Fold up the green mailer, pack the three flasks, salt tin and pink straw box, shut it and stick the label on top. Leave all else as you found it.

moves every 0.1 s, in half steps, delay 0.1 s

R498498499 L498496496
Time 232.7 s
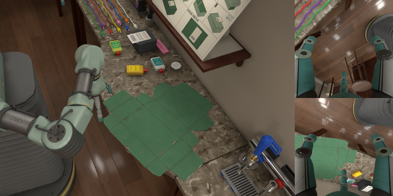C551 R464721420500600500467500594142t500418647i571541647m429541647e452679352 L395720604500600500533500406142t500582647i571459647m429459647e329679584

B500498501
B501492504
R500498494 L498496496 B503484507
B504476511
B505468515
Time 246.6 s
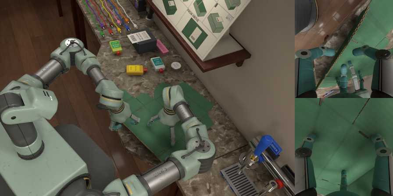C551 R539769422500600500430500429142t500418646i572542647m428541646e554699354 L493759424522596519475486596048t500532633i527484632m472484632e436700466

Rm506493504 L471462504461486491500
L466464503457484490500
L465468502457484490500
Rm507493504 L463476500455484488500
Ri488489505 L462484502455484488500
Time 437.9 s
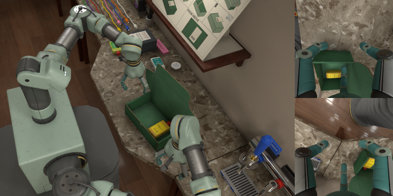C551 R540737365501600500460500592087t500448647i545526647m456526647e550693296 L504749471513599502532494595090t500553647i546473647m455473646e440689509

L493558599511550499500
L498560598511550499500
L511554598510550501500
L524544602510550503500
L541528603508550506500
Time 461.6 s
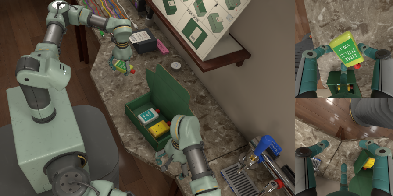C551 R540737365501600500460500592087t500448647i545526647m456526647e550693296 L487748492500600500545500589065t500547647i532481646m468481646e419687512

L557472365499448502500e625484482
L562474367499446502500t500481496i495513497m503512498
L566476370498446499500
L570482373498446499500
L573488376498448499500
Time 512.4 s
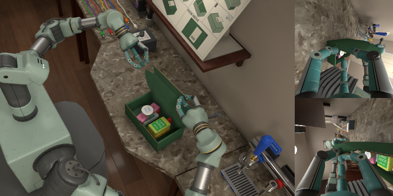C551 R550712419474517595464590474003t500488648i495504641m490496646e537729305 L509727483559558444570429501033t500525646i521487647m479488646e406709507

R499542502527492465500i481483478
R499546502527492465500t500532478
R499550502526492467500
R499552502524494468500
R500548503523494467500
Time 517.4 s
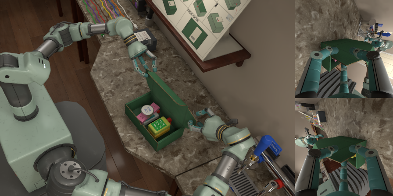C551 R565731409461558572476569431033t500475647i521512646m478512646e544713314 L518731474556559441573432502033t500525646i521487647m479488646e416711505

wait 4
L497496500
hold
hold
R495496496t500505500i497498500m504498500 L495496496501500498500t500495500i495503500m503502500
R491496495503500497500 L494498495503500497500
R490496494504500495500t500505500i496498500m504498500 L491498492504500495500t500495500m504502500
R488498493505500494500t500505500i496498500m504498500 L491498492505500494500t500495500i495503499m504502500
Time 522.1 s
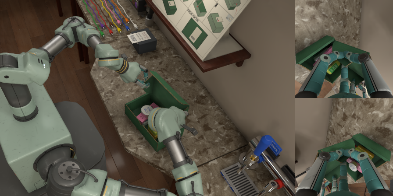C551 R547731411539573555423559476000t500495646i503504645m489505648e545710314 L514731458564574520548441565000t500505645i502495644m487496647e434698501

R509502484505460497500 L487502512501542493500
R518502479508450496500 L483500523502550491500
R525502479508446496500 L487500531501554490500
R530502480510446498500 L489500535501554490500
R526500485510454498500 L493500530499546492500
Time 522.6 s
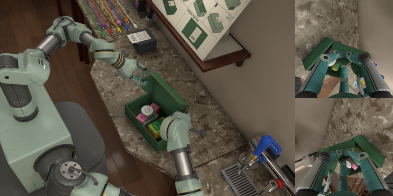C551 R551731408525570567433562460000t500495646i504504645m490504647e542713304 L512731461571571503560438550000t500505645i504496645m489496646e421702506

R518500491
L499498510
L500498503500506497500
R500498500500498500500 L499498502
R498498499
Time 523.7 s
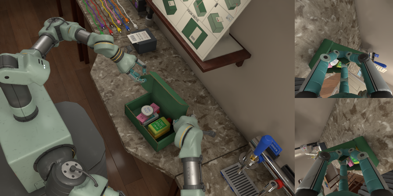C551 R553731406513568572440564451000t500495646i504503645m490504647e540715298 L512731464572568489566437540000t500505645i504497645m490496646e411705507

R502488535504490548500t500473501i527515502m479514499 L526486488454506511500t500529502i527485502m479486500
R487490528506490549500t500467502i530516503m475517500 L517490480451506508500i529484503m476483501
R474496515504490548500t500470503m475516502 L505496473453508510500t500530503i525486504m476484502
R466502506503488539500t500486501i513508501m488507501 L496502468461510506500t500514501i513493501m488493501
R464504506505486525500t500496500i506505500 L496504465473514504500t500506500i507495500m497498500
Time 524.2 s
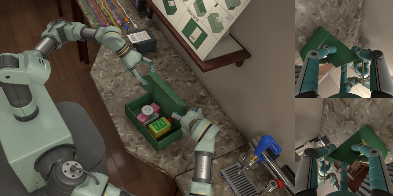C551 R552730412488567573426543448055t500464646i530516647m469518646e542716305 L516730461566567466572456555054t500534647i530483647m468482647e413708507

R465502510507480504500i504504500m501499500 L500502466494518495500
R471500512509474484500i502504500m501499500 L503500469513524488500
R474498509509470471500 L502498473525528482500i500497500
R475498505511468465500i499502500 L498498475530532480500
R473504495511468465500i498501500 L487504476531534479500i498499500e503492500
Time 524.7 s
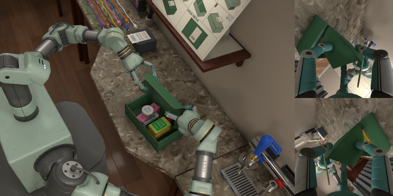C551 R546731414475563573433544440067t500460646i538521647m465520647e542718307 L516730455563563455577456546066t500540647i537479647m465480647e415711506

R471510488513466466500i497500500 L479510475529534478500e490496502
R469516481513466466500t500504499i496497499m504498499 L472516477529534478500t500499500i499500500m501501500
R467520477513464466500t500508499i491492498m510494498 L468520476528536476500t500495499i495505499m506504499
R468526476514464468500t500509499i490491498m510494498 L468526479528536476500t500493498i492507498m508505498
R470530477516462469500t500510499i489492498m509495498 L468530479526536478500m508504498
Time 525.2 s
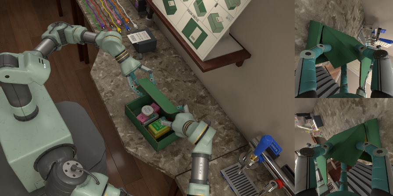C551 R541733412474564572461562432063t500460646i536522646m469518646e541719304 L512733450562564454577438517066t500540647i537477647m466481647e413710506

R472536477515462470500 L470536483524538478500t500493499i492507499m505503499
R475540477515460470500t500505499i495495499m501499500 L472538484524540478500t500496500i495505499m502501500
R477542478515458473500i496496500m499501501 L472542487521542478500i496504500m499499501
R481540476512458476500t500501500i498497500m497502501 L475540489520540480500t500500501i499503500m497498501
R491516467509470484500i500498500m496502501 L481530492513530488500i500502500m496498501
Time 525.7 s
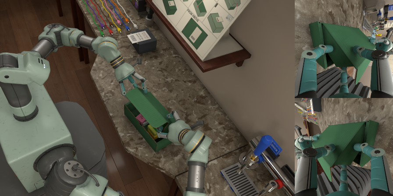C551 R536740407468563571494573432049t500466646i531520646m476514645e538722299 L506740447559563449566426486054t500535646i533479646m474485645e408713506

R504490459505482491500t500499500i500499500m497502501 Lt500501500
R509470455i501500500m497502501 L495506496t500501500i500500501
R514462459500496500500t500501500i499499500m500501500 Li501500500m498499500
R512458476496494507500t500495501i502501501m494504501
R511456496493492515500t500494501i503502501 Li501500500
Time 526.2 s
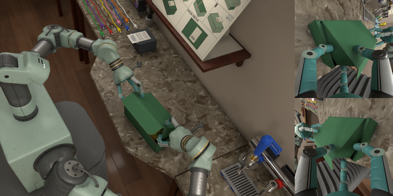C551 R536739400463563569508576435053t500466646i532518646m472516646e537720294 L504744446555563445559424473059t500539647i534480646m470483646e407714506

R510454519491488524500
R509454539488486529500i502501500m497502500 Lt500499500
R509460555487484531500
R510468569486482532500 Lm499499500
R513482581486480535500
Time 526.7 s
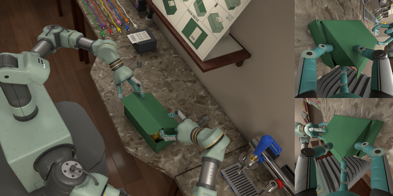C551 R538731403449560562502572431064t500460647i534520647m466520647e542716304 L504744446555562445559424473061t500539647i535480646m469482646e407714506

R515496591485480537500
R514506593486482535500
R515512588487484531500
R512512576489486525500
R510510563492490519500
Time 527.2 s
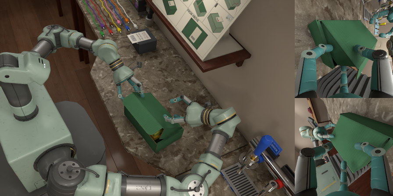C551 R541730420428550547495565424064t500460647i534520647m465520647e545711333 L504744446555562445559424473062t500539647i535480646m468481646e407714506

R505506541494494513500
hold
Lt500501500m498499501
R498498499
Lm498499500
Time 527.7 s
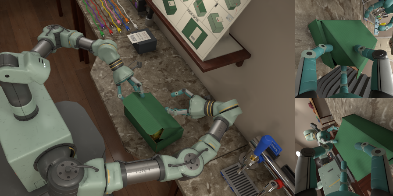C551 R542732429421545542493561421064t500460647i534520647m465520647e543708349 L504744446555562445559424473062t500539647i535480646m468481646e407714506

hold
hold
Rt500492500i507504500m493504500 L500498497
Rt500484500i514508500m486508500
Rt500477500i521512500m480512500 Lt500500499
Rt500475500i524514500m477513500
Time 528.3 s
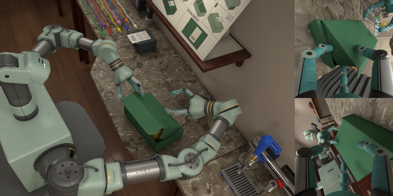C551 R542732429421545542493561421084t500449647i543525647m457525647e543708350 L504744446555562445559424474064t500540647i535480646m466480646e407714506

Rt500479500i521512500m479512500
Rt500487500m486508499 Lt500499500
Rt500491499
hold
hold
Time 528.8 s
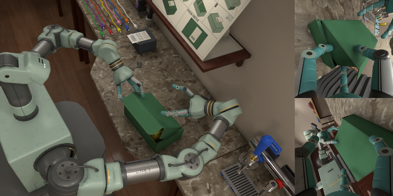C551 R542732429421545542493561421139t500423647i567539647m433539647e543708350 L504744446555563445560424473064t500541646i535480646m466480646e407714506

Rt500500499
Rt500501500 Lt500498500
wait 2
Lt500498500
R492500504
R484508513 Lt500499500
R474516525500502500500 Lt500499500
R469524531 Lt500499500
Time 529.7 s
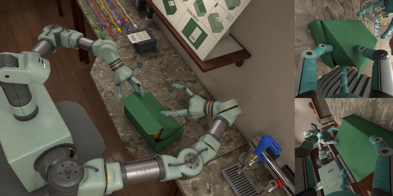C551 R542732429421545542493561421139t500422646i567539647m433539647e543708350 L504744446555563445559424474064t500540646i535480646m466480646e407714506

R467528533 L489490504t500498500
R468528528 L471474515t500498500
R472526521501502498500 L459460523499494502500t500498500
R474522515 L457452524496484507500
R481514507 L463454516494474513500
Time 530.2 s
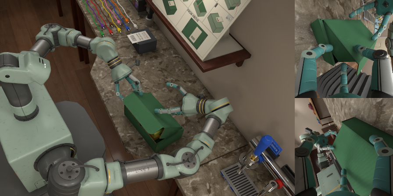C551 R536738436421545542492561421139t500422646i567539647m433539647e541713353 L501741448555563445560424474064t500539647i535480646m466480646e403712507

R487510502 L475460508491464516500t500501500
L484468500490460518500
R496502499 L491474495492456519500
Rm502502501 L495476490492456519500
Rm503502501 L496476489492456519500
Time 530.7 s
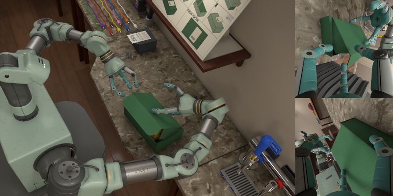C551 R534740437421545543492561421140t500422646i567539647m431538646e541715353 L496734451560566455571430493064t500540647i535480646m466480646e398707508

L497478485490456521500
Rm504502501 L499480483490456521500
L501482480490454521500
Rm504501501 L504482477492454519500
L505484475492454519500
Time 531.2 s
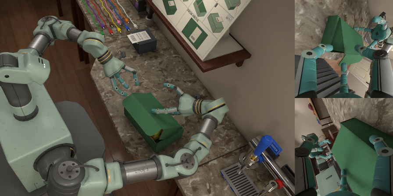C551 R534740437421545543492561421140t500422646i567539647m431539646e541715353 L496731449562573470579442520064t500540647i535480646m466480646e405704508

Rm505501501 L506484471492456519500
L506486471492456519500e581470485
L506486468492456519500e584466482
L507490467492454519500e586466478
L506490465492454519500e587462474
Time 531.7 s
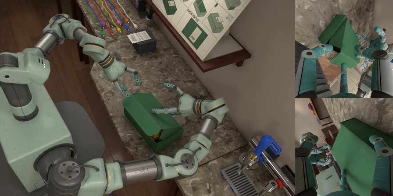C551 R534740437421545543492561421140t500422646i567539647m432539647e541715353 L497728444559579484575454548064t500540647i535480646m466480646e420699506

L505492463493454518500e588466470
L504494461493454518500
Rm505502500 L504494459493454518500
L502498457493454518500
Rm503502500 L501498456493454518500
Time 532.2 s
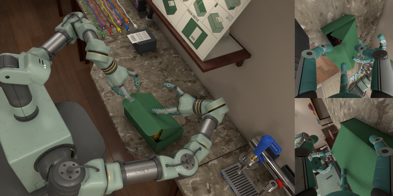C551 R534740437422545543492561421139t500422646i567539647m434539647e541715353 L498728438551586497561466572064t500540647i535480646m466480646e437692500

L501500456491454516500
Rm501502500 L501502456491454516500
L502502454491454516500
Rm500502500 L503502453493454515500
L503504453493454515500
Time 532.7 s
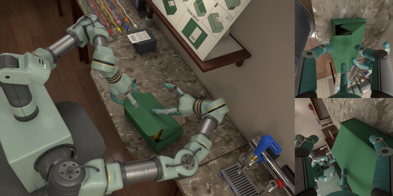C551 R534740437422545543491561421138t500422647i567539647m434539647e541715353 L498728429540592506538477590064t500540647i535480646m466480646e453687490

L503506453493454515500
Rm500503500 L502506452491454516500
Rm499503500 L502508452491456516500e548498449
L502510452490456515500e541498454
L504514459491460514500e535504459
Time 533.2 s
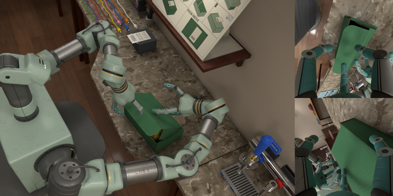C551 R534740437422545543491561421138t500422647i567539647m434538647e541715353 L499730420526596512510485598064t500540647i535480646m466480646e465686479

Rm498503499 L501522467494468510500e526522472
L500524479496480507500e516526484
L498516490497490503500
Rm497504499
hold
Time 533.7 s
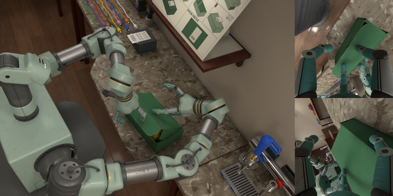C551 R535740437422545543491561421138t500422647i567539647m434538647e541715353 L499734414517598512491489599064t500540647i535480646m466480646e470688473

hold
Rm498504498
hold
L500504500
L502510501
Rm499503499 L503514503501500498500
L502516504503500497500e497506503
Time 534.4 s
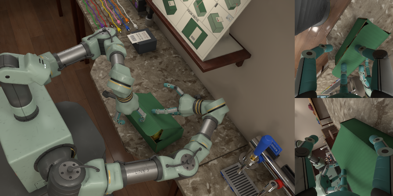C551 R534740437422545543491561421140t500422647i567539647m432539646e541715353 L499735414517598512490489599064t500540647i535480646m466480646e470689473

L505518507505500494500e496496505
Rm500502499 L508520509505500491500e494492508
L512520510506500490500e496500505
Rm500502500 L515520513507500488500t500501500e496500505
L518520513507500488500e497500503
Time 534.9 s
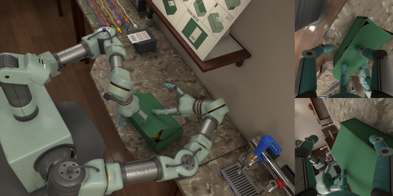C551 R534740437422545543491561421140t500422646i567539647m432540646e541715353 L501739415520597515490487599063t500539646i535480646m466480646e470688473

Rm501502500 L520518514507500488500e497498503
Rm501501500 L521516515507500488500t500503501e496492505
L520512517507500488500m498500501e496494505
L518514515507502488500e496496505
L517512514507502488500t500503501
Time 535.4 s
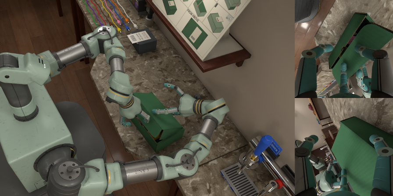C551 R535740437422545543492561421140t500422646i568539647m433539646e541715353 L505743418528594520488483598063t500539646i535480646m467480646e470687473

Ri499501500 Lm497500501
Lt500504501
L503502503501500498500
Ri498501500m499502500 Lm496501500
Lt500504500
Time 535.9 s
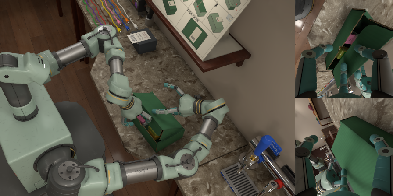C551 R535740437422545543492561421140t500422646i569539646m433539646e541715353 L507744420533592523488480597063t500539647i535480646m467480647e469686473

Ri497501500
hold
R491498498503500497500 L499504502m495500501
R488500495506500492500 L496512499
R485502493510500488500 L493520496e501506498
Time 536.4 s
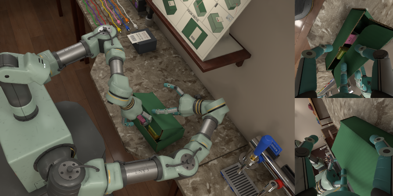C551 R534740437422546543493562422140t500422646i568539646m433539647e541715352 L507745420533592523488480597064t500540646i535480646m466480646e470687473

R485504490511500483500i497501501 L491524495m495500501e501500498
R485504490513502482500 L490526494
R483504489513500482500m499502499 L490526494
R485504490514500483500 L483520489
R485504493513500485500i496501501 L473510482t500501500m495501500
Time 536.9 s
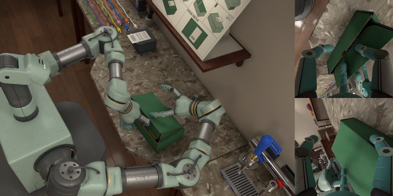C551 R532741435427550547500568427140t500422646i568539646m433539647e542718346 L505750419533591523488480597065t500542647i535480646m466480647e470687472

R485506493510500482500 L464496480
R481508495507496477500 L460482479
R478510495505494470500i497500501 L455466491t500498500m500499500
R475514495504492464500m500504499 L448452506497500503500m503499500
R475516495501492459500 L441444526495500506500
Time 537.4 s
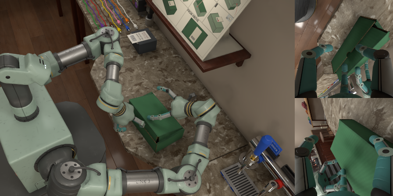C551 R530743434435558548512571431139t500422646i567539647m432537647e543719341 L499748416533592523488480597067t500542647i535480646m462480647e472687470

R476518498499492457500m499505499 L440442543494500510500m503500500
R477520499496492455500i498500501 L441450558493500512500
R480520499495494456500 L445458566493500512500
R483518499494494461500m499505499 L449470564493500512500
R486514498495496469500 L457480558494500510500
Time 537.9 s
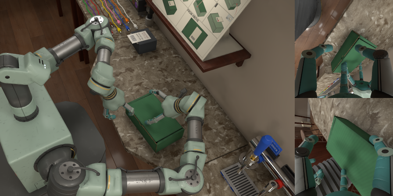C551 R527748434452576544535563431139t500422647i567539647m432539646e544715340 L488738425527595519489484598065t500540647i535480646m465480647e462681481

R490508499497498479500i499500501 L467488543495500509500
hold
hold
Ri500500499m501505500
hold
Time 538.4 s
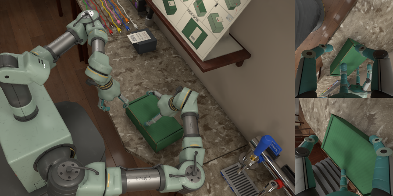C551 R526749434460582541543556429139t500422647i567539648m431538646e544712341 L483737432522596516490486598065t500540647i535480646m465480647e452681490

Rm501506500
R496502499t500505500i501500500m506501500 L500498506500502497500t500495500i496502500m505503500
R500486500503502500500t500512500i501500500m511496500 L507500526499508492500t500488500i490506500m511506500
R504468501501506498500i501500500m511495500 L515502554499518486500t500488500m511506500
R510460498497516500500t500509500m512494500 L521504583498528480500t500488500i490506500m511506500
R511462493492524501500t500505500m510494500 L524506602497536476500t500488500i490506500m510506500
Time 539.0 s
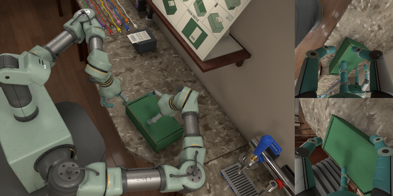C551 R527746434460582541542556429126t500433647i568539647m441534647e545711341 L485737437527595514495487599044t500529647i527485646m475485647e448682493

R512474486487530502500t500504500m510494500 L525506610498540472500t500495500i491505500m505503500
R513480485486534504500t500504500m511494500 L524506612499540470500t500495500i496502500m505503499
R513488482485536506500t500504500m511494500 L522506610499540470500t500499500m502501499
R514492480485536506500t500505500m510494500 L519508608497540469500t500494498i495503498m508504497
R512494479483536504500t500505500m504497500 L515508607499540467500t500499500i499500500m501500500
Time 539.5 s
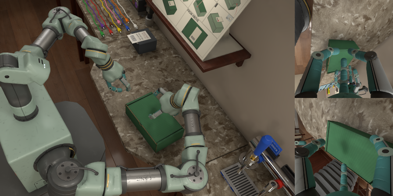C551 R529742432467585542524550417110t500440647i568539647m456526646e546708339 L491739458546589502519488597025t500520647i518489646m483490646e418691507

R512496479483538504500t500505500m504497500 L510510603497540466500t500495498i494504497m506504497e363540507
R511496481483538504500t500505500m503498500 L506510599498540465500t500502501i501499501m498499501e378530499
R511498481483538504500t500505500 L502510593498538465500t500501501i501500501e392520495
R512498479483536504500t500505500 L498510590500538463500i502499502e408520491
R511500478483536504500t500505500 L493510586500538463500
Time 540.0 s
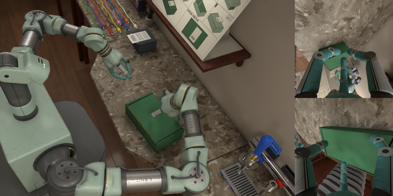C551 R532742428475589539499540408100t500448647i568539647m462522647e546705336 L493741477563576484542483589021t500519647i516491646m485491646e391699509

R511500478485538506500t500504500 L490510583500536463500
R511500478485538506500t500504500 L490510583500536463500
R512500479483538504500t500503500 L490510583503534463500
R511500478483536504500t500503500e500498503 L489510582508530465500
R512500479483536504500t500500499i498499501m502499500 L486508582520522467500
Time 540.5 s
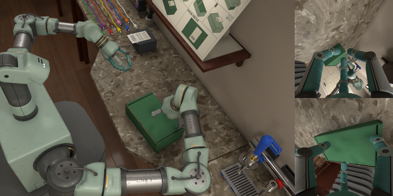C551 R535743424482592535474529408096t500454647i568539647m462522647e547704335 L491743494573559467558472576022t500519647i517490647m484491646e378703507

R510500479483536504500t500508499i486492504m512493498 L486508582533514470500
R511500478483538504500t500502500i496498500m501500500 L484508581542508472500
R511500478483538504500i492495499m498501500 L483510582544504472500
R511500478485538506500i496497498 L481512581546502473500
R511500478485536506500i493496498 L481514581545502475500
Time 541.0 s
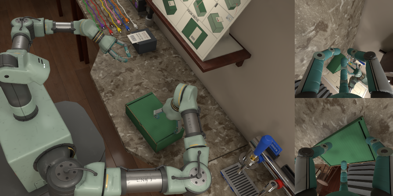C551 R537743420487595528450518415085t500457646i559534648m465520646e547703335 L489746512582551472555444562022t500519647i517490647m484491646e375706506

R512502479483536504500i491495499 L483512582545502475500
R512502479483536504500i490495500 L483512582545502475500
R511500481483538504500i489494500 L483512582546502473500
R511500481483538504500i489494500 L483514582546502473500
R511500478483538504500i490494500 L483514582546502473500
